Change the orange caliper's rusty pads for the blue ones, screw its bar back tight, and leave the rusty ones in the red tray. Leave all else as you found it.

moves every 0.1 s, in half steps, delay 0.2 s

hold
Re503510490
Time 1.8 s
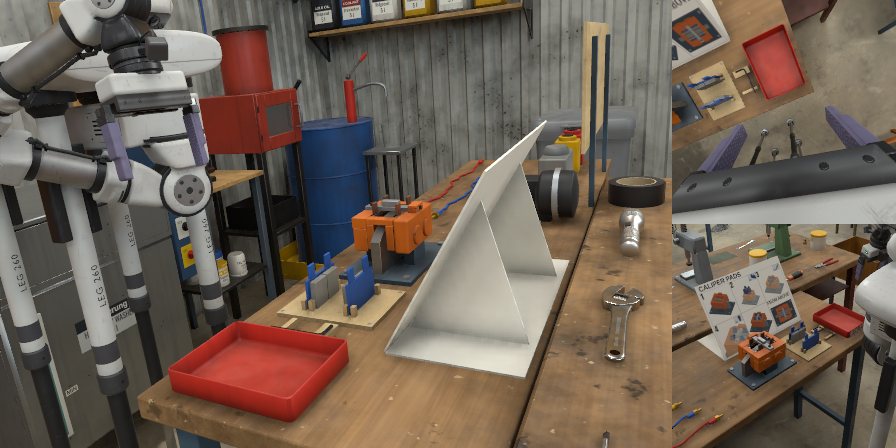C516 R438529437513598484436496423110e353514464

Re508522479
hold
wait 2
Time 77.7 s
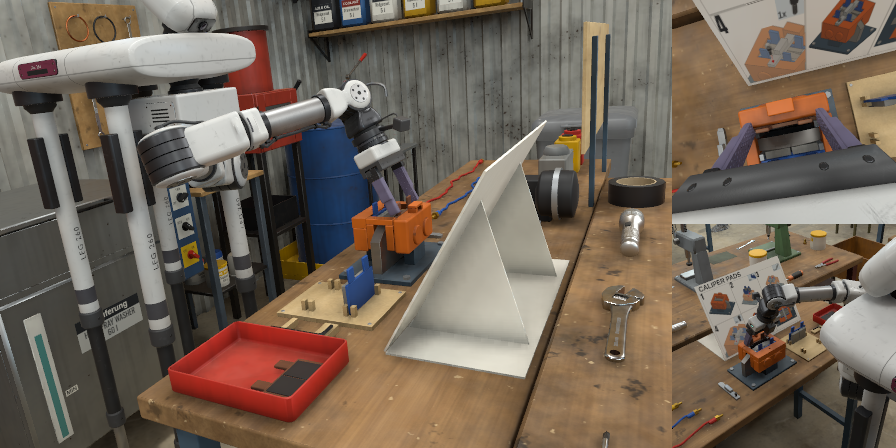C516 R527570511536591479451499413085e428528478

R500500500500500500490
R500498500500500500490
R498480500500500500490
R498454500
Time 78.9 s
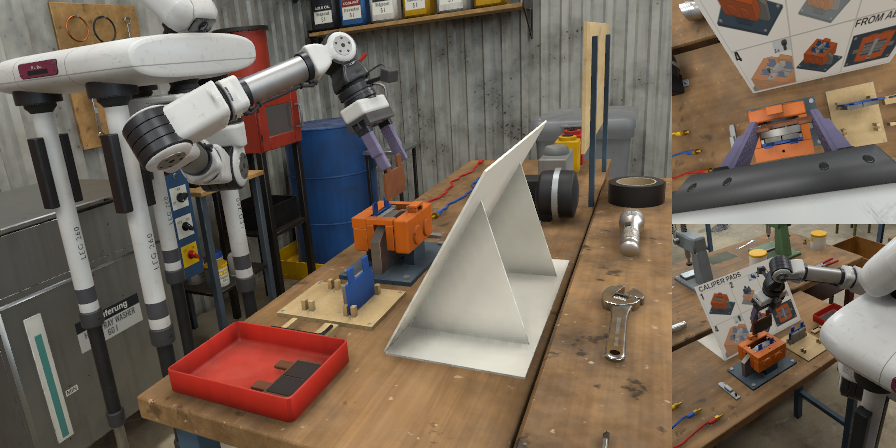C516 R520547502539590478451500413072e418522480

R431502407495500492500e405556511
R429502407495500492500
R429502407495500492500
R431502405495500492500
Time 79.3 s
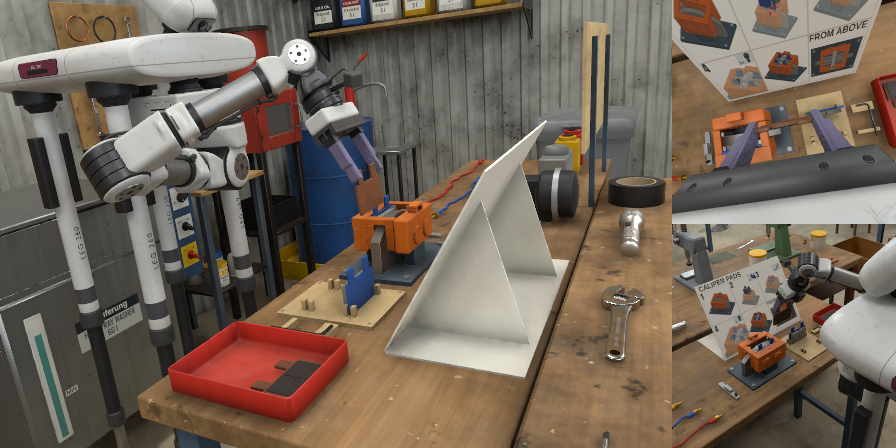C516 R506548482545586475452500412072e398535482

R431504407495502492500
R431508409495502492500
R431514409495500492500
R433522409495500492500
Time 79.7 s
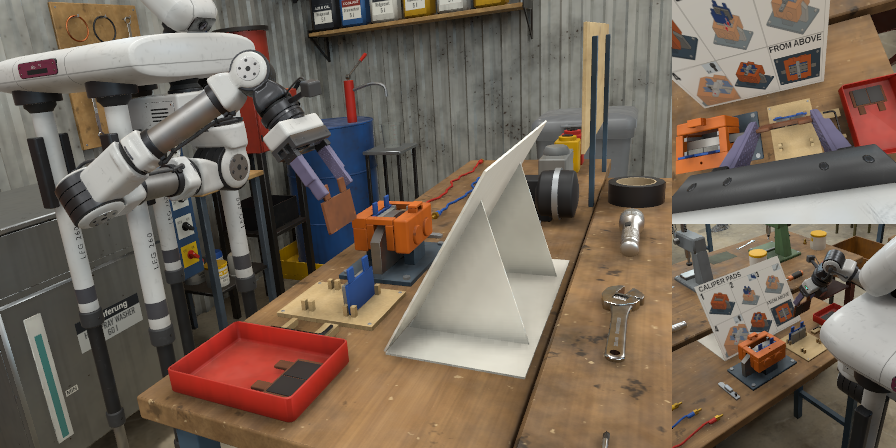C516 R492549463550582472451500413072e384545487

R434534411495500492500
R434542413495500492500
R436548417495500492500
R438548417495502492500
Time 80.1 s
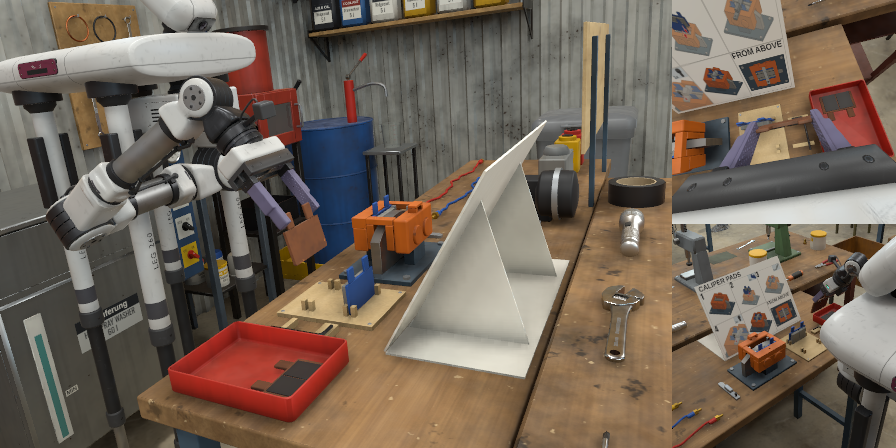C516 R478555444555578470452500412072e375557493

R438550419495502492500
R440552419495500492500
R447544430494500494500
R460532447496500496500
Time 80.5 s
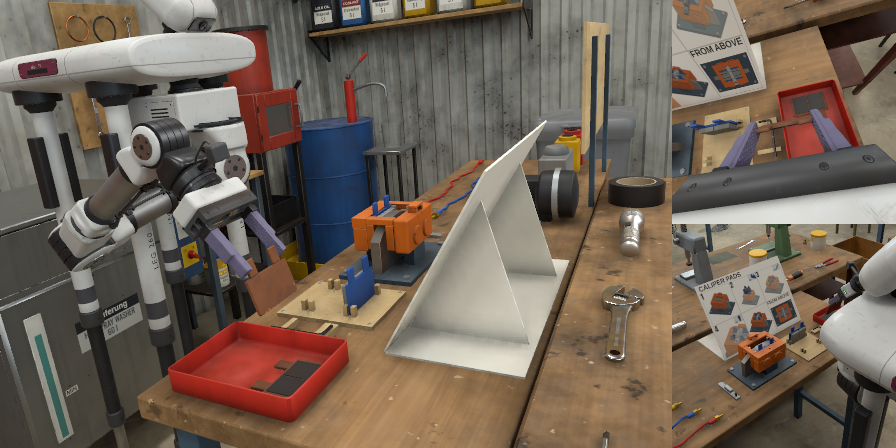C516 R466566427560573467452500412072e372569498

R476518470
hold
hold
hold
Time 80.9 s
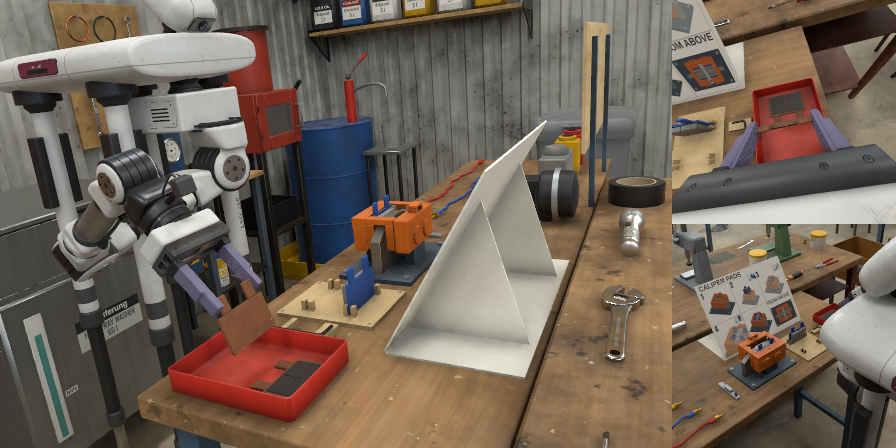C516 R460571420561571466452500412072e372572499

hold
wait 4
R500526500
R500552502
R500558502
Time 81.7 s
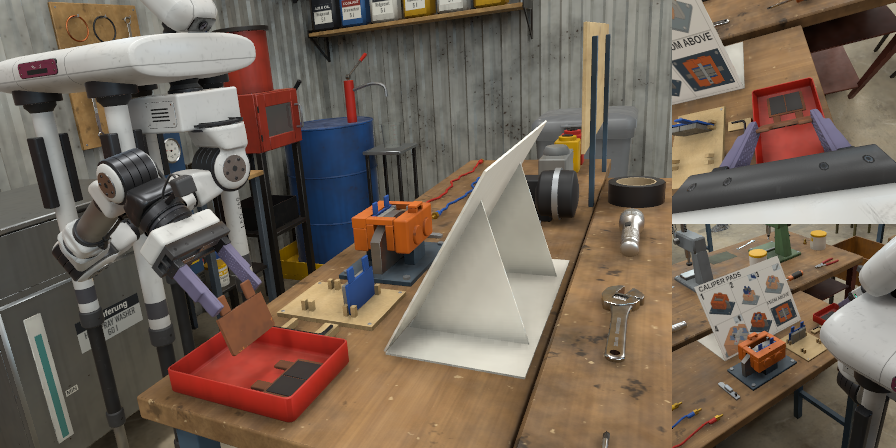C516 R460571420561571466452500412072e372573500

R498544502
R492534503502502502500
R483530507504500506500
R475528514507500513500
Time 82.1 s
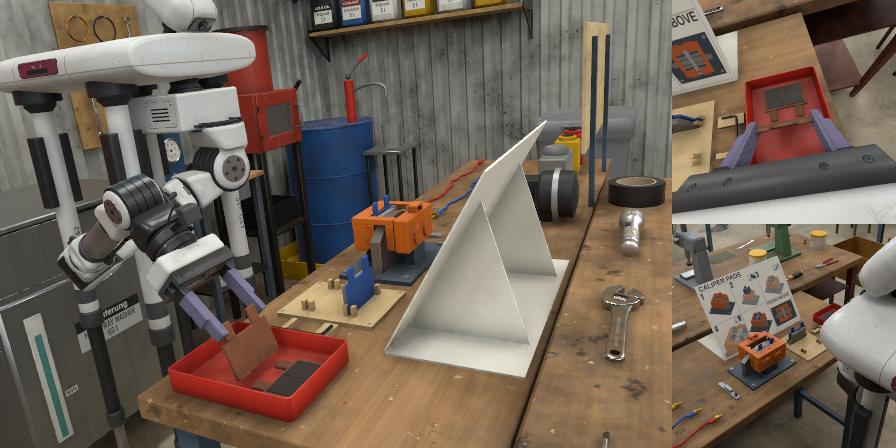C516 R460582420561571466452500412072e371579503

R466534520511500519500
R469546518514500525500
R475552514512500525490
R481552511510500525490
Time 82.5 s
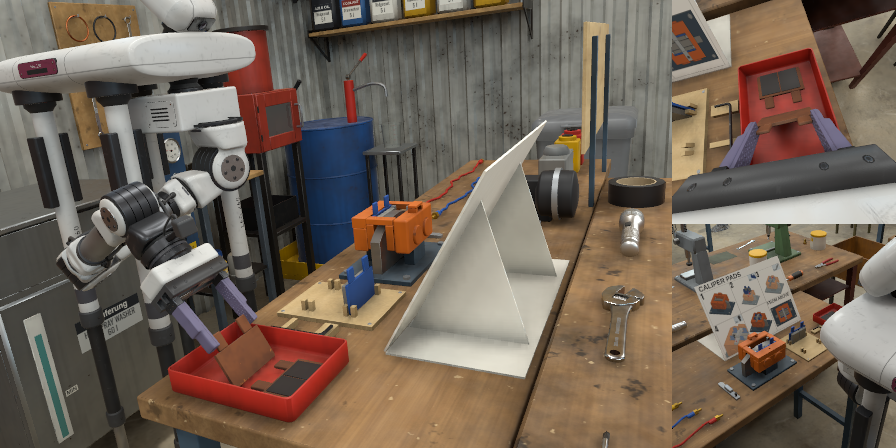C516 R454586423556577470451501413072e369577504

R483546509510500521490
R492532505509500515490
R498518502505500508460
R500506500502500504490
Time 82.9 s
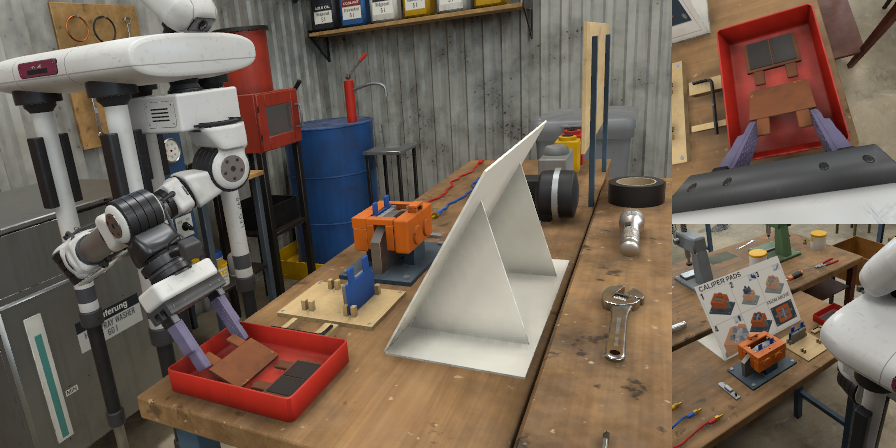C516 R450595425544586475451500413072e368575504

R500504500502500504490
R500504500502500504490
hold
hold
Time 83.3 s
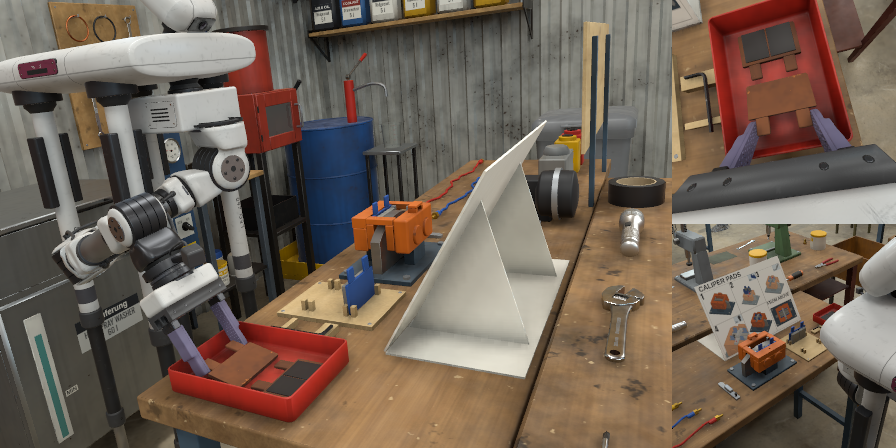C516 R450596425544587476451500413072e368575504

hold
hold
hold
R500500500500500500500
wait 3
